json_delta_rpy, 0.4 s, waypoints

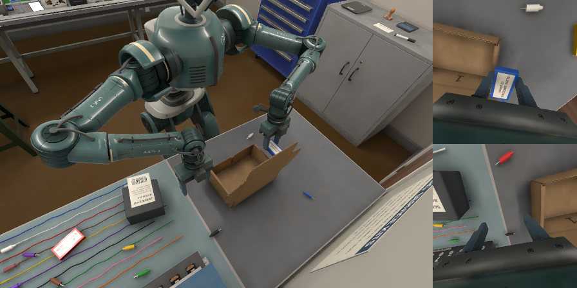R 347 -281 118, 13 -4 -99, 23 97 -1, 76. L 428 56 115, 18 -3 -98, 23 97 1, 46. Base. Camera 588 -535 813, -35 49 -79, 74 67 9

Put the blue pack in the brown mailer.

{"right": {"position": {"x": 0.0, "y": -0.1, "z": 0.0}}, "left": {"position": {"x": -15.0, "y": -77.6, "z": -5.7}, "rotation": {"roll": 0.0, "pitch": 0.1, "yaw": 0.8}, "grip": 0.40}}
